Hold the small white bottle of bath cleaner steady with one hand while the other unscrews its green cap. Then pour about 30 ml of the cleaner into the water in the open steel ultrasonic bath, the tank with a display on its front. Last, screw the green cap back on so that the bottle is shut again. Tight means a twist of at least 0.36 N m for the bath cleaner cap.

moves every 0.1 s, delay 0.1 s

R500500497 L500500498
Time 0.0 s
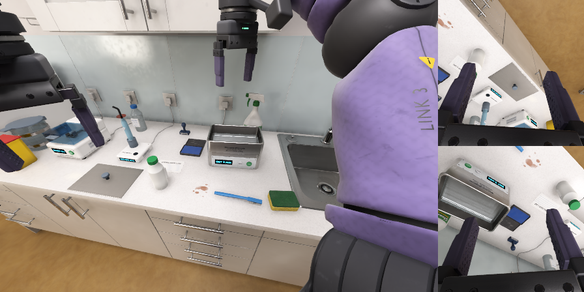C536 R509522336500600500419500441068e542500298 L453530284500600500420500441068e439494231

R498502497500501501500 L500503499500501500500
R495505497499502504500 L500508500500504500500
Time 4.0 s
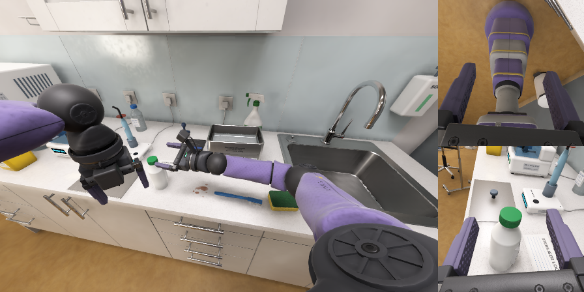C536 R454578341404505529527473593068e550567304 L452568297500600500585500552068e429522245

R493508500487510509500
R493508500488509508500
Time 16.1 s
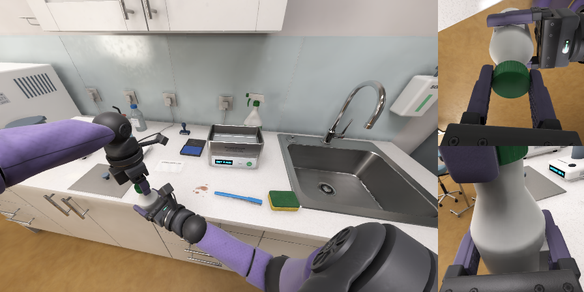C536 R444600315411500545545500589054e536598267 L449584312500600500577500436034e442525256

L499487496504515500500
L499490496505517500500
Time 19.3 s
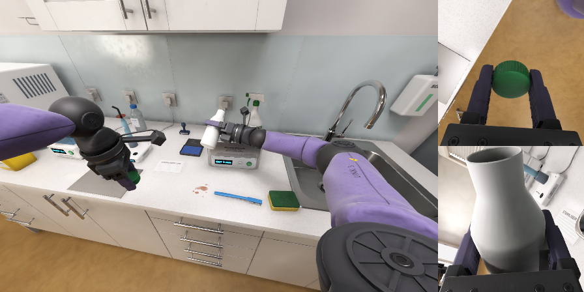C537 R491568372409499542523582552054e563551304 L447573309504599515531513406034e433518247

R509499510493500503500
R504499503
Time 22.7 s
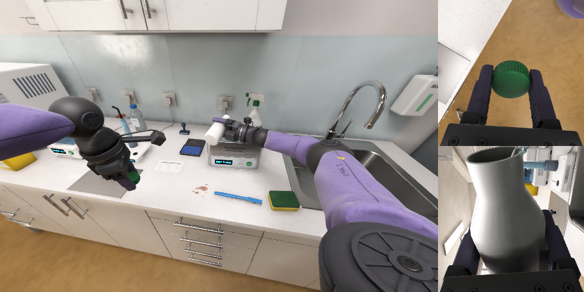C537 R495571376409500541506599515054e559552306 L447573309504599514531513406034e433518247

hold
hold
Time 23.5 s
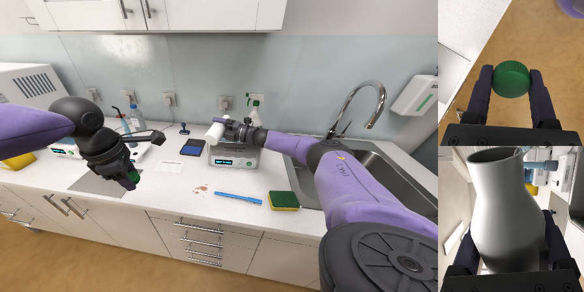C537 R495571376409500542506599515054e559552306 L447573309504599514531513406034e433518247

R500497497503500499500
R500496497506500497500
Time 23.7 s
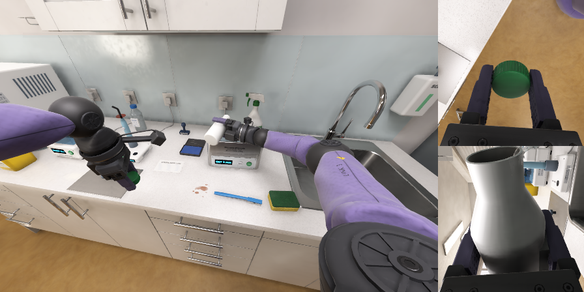C537 R495571376409500541507599515054e559552306 L447573309504599514531513406034e433518247

R500495498509500496500
R500494498512500494500
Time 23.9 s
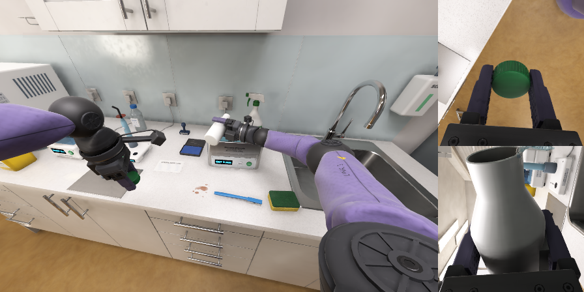C537 R495570376409500541509597521054e559552306 L447573309504599514531513406034e433518247

R500494498513500493500
R500494498513500494500
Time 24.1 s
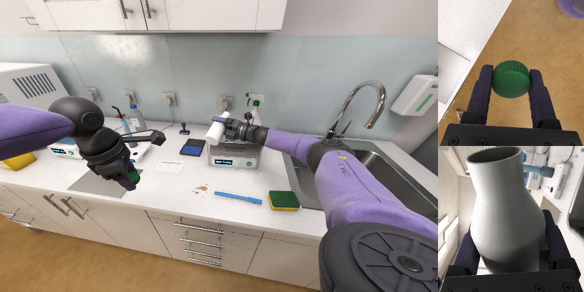C537 R495569376409500541514594530054e559551306 L447573309504599514531513406034e433518247

R500495498511500495500
R500496497507500497500
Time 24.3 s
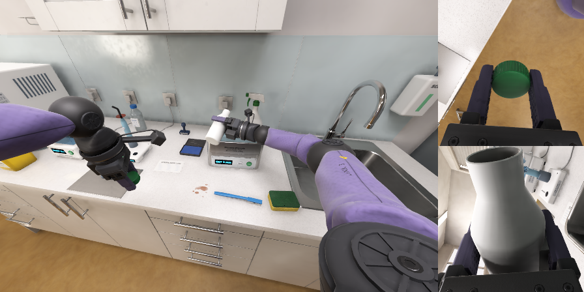C537 R495568377409500541518590539054e559551306 L447573309504599514531513406034e433518247

R500497497503500499500
R500498497501500500500
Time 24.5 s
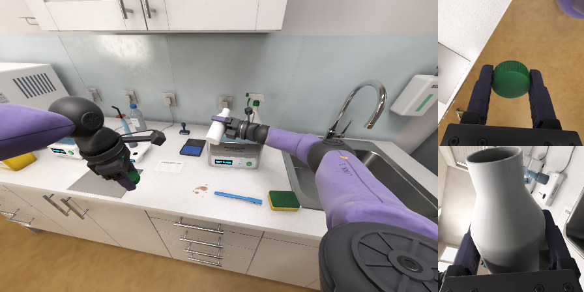C537 R495568377409500541519588543054e559551306 L447573309504599514531513406034e433518247

hold
hold
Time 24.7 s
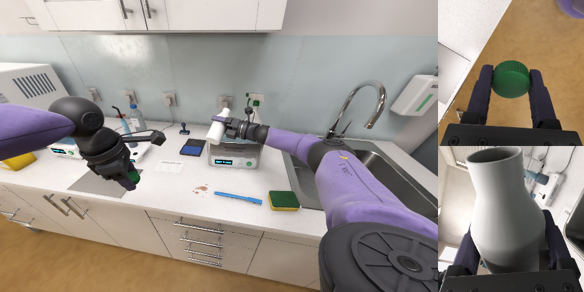C537 R495568377409500541519588544054e559551306 L447573309504599514531513406034e433518247

hold
hold
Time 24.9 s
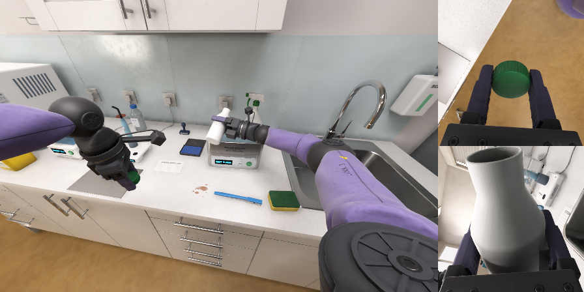C537 R495568377409500541519588544054e559551306 L447573309504599514531513406034e433518247

R496498492502500499500
R491498487505500497500
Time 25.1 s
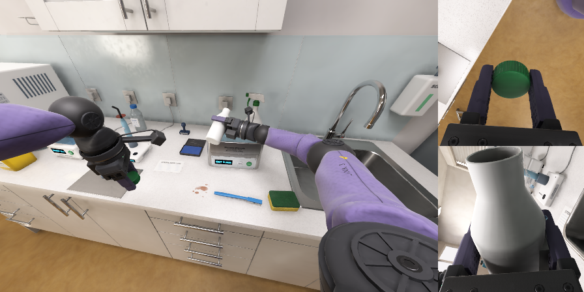C537 R495568376409500541520588544054e559551306 L447573309504599514531513406034e433518247

R484499479509500495500
R478499471513500494500
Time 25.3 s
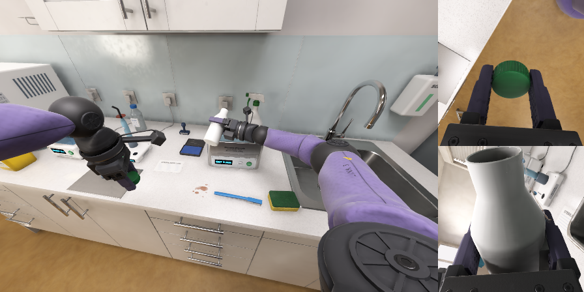C537 R492568373409500542522585548054e560551305 L447574309504599514531513406034e433518247

R475501467515501493500
R473504466515501493500
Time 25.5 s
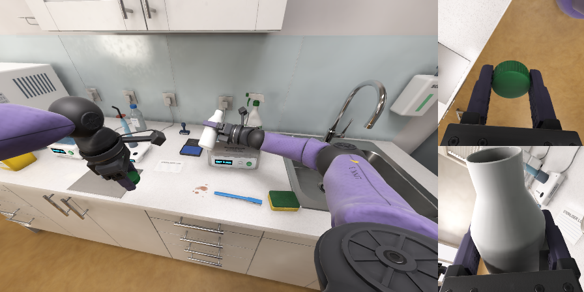C537 R487568367409500542526578557054e563552304 L447573309504599514531513406034e433518247

R472510465516500492500
R471515464516499492500
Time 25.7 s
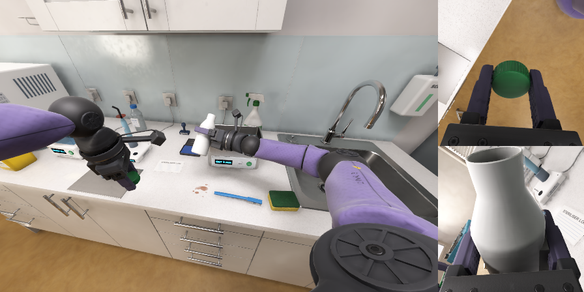C536 R481570360410500543531569566054e564555302 L447573309504599514531513406034e433518247

R472520465516500493500
R473525465516500493500
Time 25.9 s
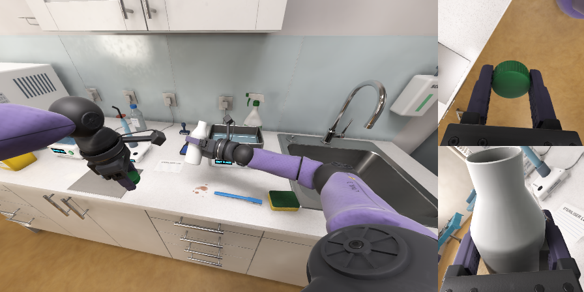C537 R475574353409500542535558574054e564562300 L447574309504599514531513406034e434518247

R474528466515501493500
R474529467514501493500
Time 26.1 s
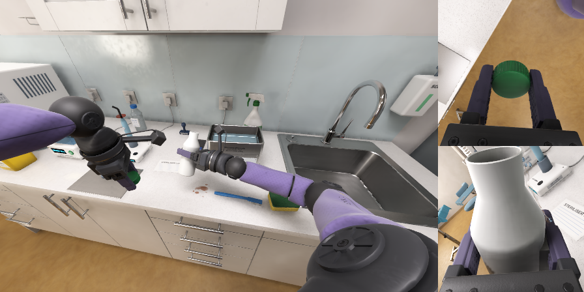C537 R469580346410500543538547580054e561572296 L447573309504599514531513406034e434518247

R474530467513500493500
R473529466513500493500
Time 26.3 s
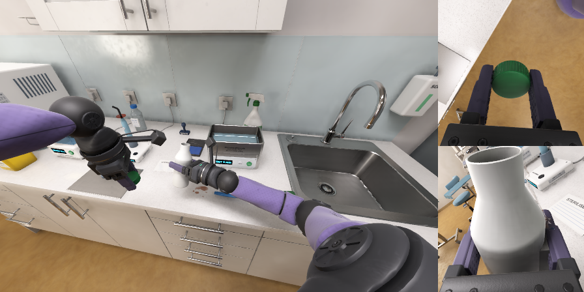C536 R464587339410500544541536584054e556581290 L447573309504599514531513406034e434518247

R471526465513500493500
R471522464513500493500
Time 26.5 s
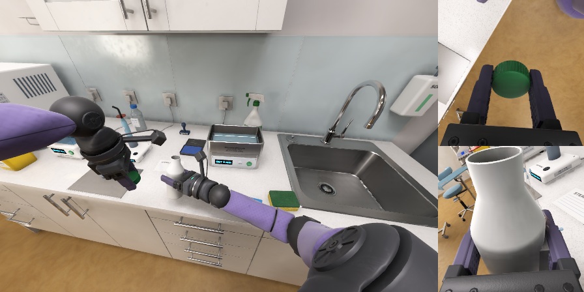C536 R458593331410500544543525587054e551588284 L447573309504599514531513406034e434518248

R471516464513500493500
R473509467512500494500
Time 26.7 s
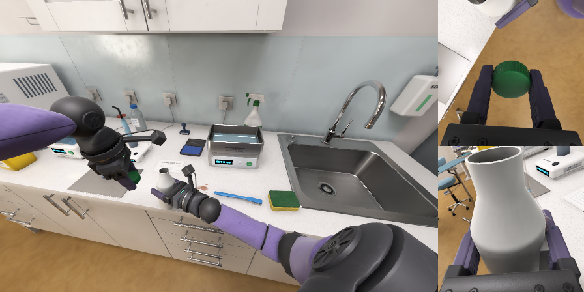C536 R451598324410500545544513589054e545593277 L448573310504599514531513406034e434518248

R480504474508500495500
R487501482505500497500
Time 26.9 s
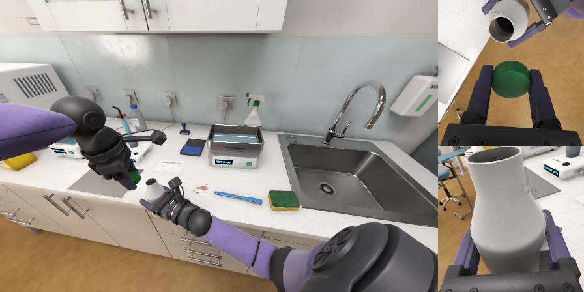C536 R446600317411500545545504589054e539596271 L448573310504599515531513406034e434518248

R494499491
hold
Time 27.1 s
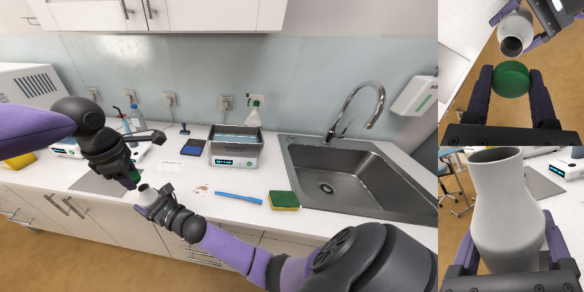C536 R444600314411500545545500589054e537598268 L448574310504599515531513406034e434518248

hold
hold
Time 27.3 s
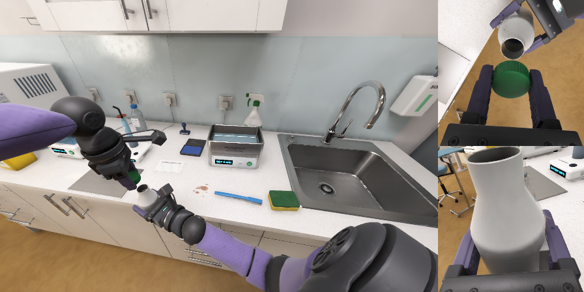C536 R443600314411500545545500589054e536598268 L448574310504599515531513406034e434518248

hold
hold
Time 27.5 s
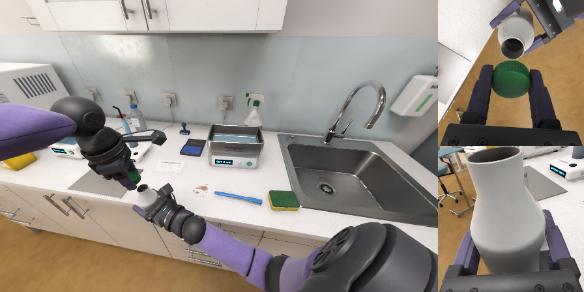C536 R443600314411500545545500589054e536598268 L448574310504599515531513406034e434518248

R501499500
hold
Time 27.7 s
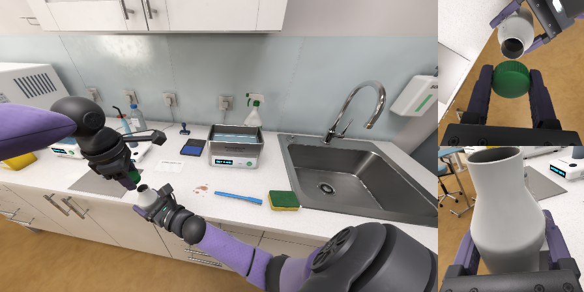C536 R444600314411500545545501589054e536598268 L448574310504599515531513406034e434518248

R501499500
hold
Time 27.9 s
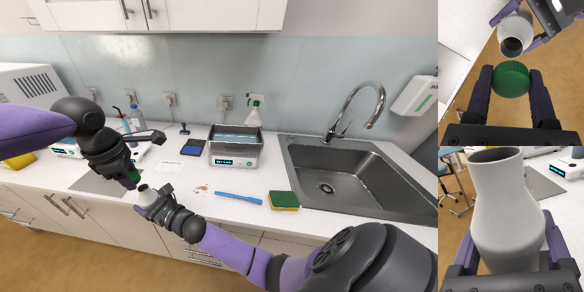C536 R444600315411500545545501589054e537598268 L448574310504599515531513406034e434518248

hold
L502504500497500501500
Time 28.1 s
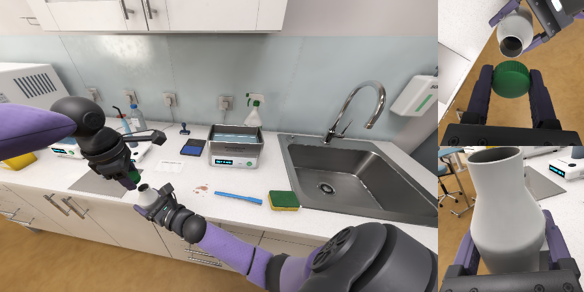C536 R444600315411500545545501589054e537597268 L448574310504599515531513406034e434518248

L504509501493500502500
L505513503491501503500
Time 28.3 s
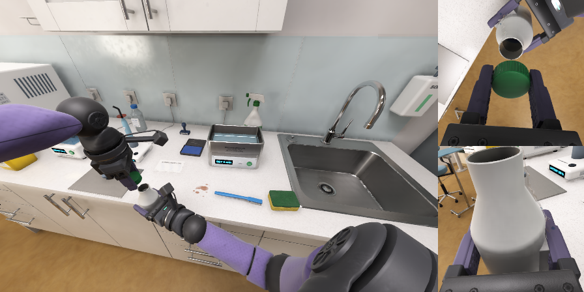C536 R444600315411500545545501589054e537597268 L448575310503599511531510405034e435518249

L505515503491501503500
L504514501494500502500
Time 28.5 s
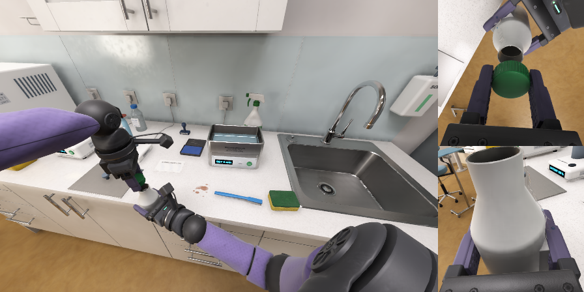C536 R444600315411500545545501589054e537597268 L449578311501600503530503405034e439521253

L502511498
L500509497
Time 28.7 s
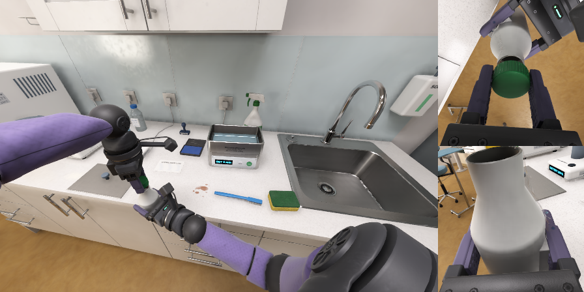C536 R444600315411500545545501589054e536597268 L450581312500600500530500405034e442525256

L499507497
L500506497
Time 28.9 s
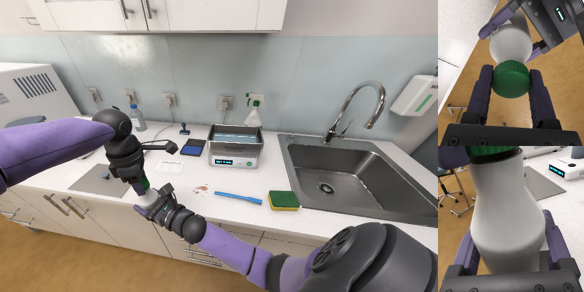C536 R444600315411500545545501589054e537597268 L449583312500600500530500405034e442526256

L500504498
L500502498
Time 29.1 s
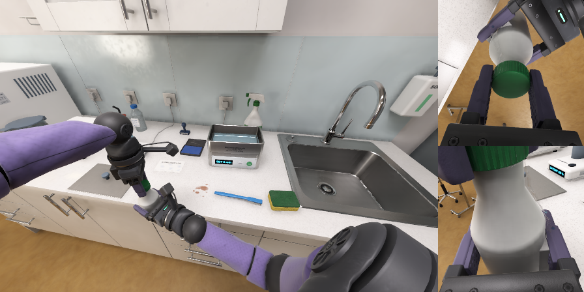C536 R444600315411500545545501589054e537597268 L450585312500600500530500405034e442527256

hold
hold
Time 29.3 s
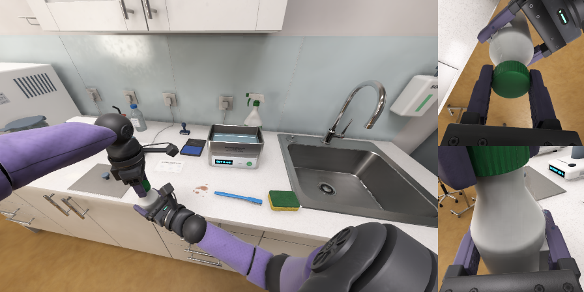C536 R444600315411500545545501589054e537597268 L449585312500600500530500405034e442527256

hold
L500502497
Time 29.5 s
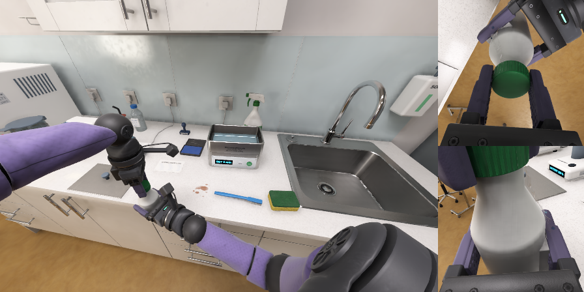C536 R444600315411500545545501589054e537597268 L449585312500600500530500405034e442527256

L500504497
L501503497
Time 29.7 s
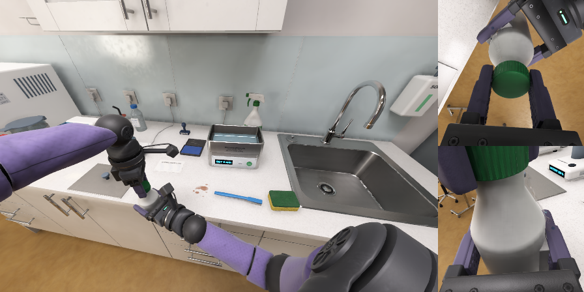C536 R444600315411500545545501589054e537597268 L449586312500600500530500405034e442527257

L501501498500503500500
L500500498500521500500
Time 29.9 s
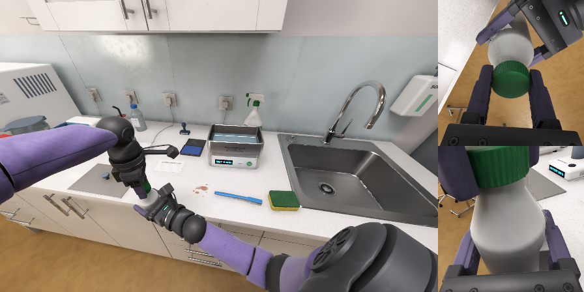C536 R444600315411500545545500589054e537597268 L450586312500600500529500404034e442528257

L500500498500540500500
L500500497501548500500e500502501
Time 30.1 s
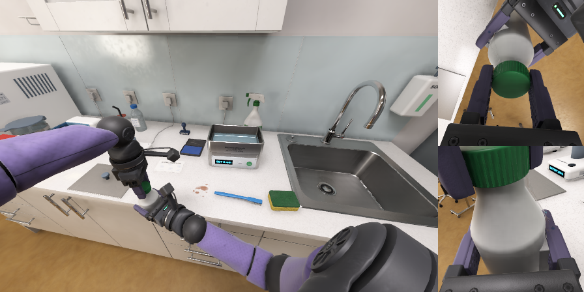C536 R444600315411500545545501589054e536598268 L449587312500600499508499400034e442528257

L500500497501549500500
L500500497500549500500
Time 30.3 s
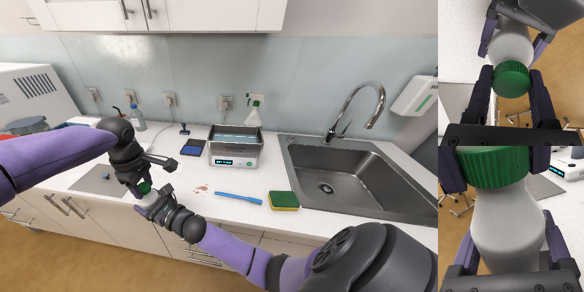C536 R444601315411500545545500589054e536598268 L449587312500600500471500404034e442529256

L500500498500549500500
L500500498500550500500
